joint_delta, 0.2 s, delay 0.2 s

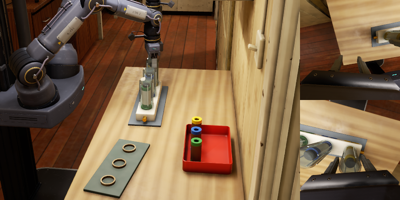R joints -40 60 -2 68 -15 66 29, 479 128 129, 0 0 -100, -31 95 0, 69. L joints 4 18 -9 90 -18 68 -22, 457 352 212, 0 0 -100, -26 -96 0, 46. Torso joints 482. Base. Camera 700 -1549 839, -12 88 -46, 99 13 -1

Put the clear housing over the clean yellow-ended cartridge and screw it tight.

R558503609502402518045500 B500500500
